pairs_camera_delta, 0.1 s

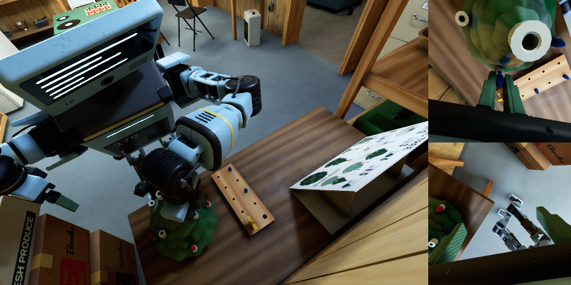R -423 159 520, 12 61 79, -96 -12 24, 110. L -61 181 523, 13 61 78, 28 -78 56, 12. Base. Camera 727, -13 -61 -78

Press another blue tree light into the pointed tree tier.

R: position x=+0 y=+0 z=+0 | L: position x=+0 y=+7 z=+9 rotation rx=+0.7 ry=-1.4 rz=+1.0 grip=-12
